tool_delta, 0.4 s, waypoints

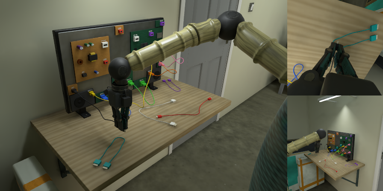R -87 515 759, -1 99 -12, -79 -8 -60, 9. Camera 589, 1 45 89, 100 -1 0

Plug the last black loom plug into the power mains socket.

R473508467465507572491
